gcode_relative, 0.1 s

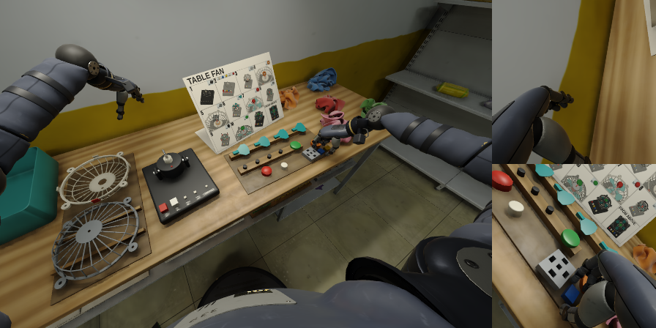R 525 -421 24, 0 0 -100, 77 64 0, 22, tips 15 21 124, 16 73 125, 6 44 74, -10 40 66, -21 39 60. L 752 288 175, 14 31 -94, -91 41 0, 96, tips 15 12 123, 21 -106 124, 4 -106 125, -13 -107 122, -28 -104 102. Camera 125 -16 512, 62 -13 -77, -21 -98 0

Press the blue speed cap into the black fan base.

T1 G91 G1 X0.0 Y0.0 Z0.0 A0.0 B0.0 C0.0 S6.2
T1 M100 (thumb) 0.0 4.0 0.0
T1 M100 (index) 0.0 -4.0 0.0
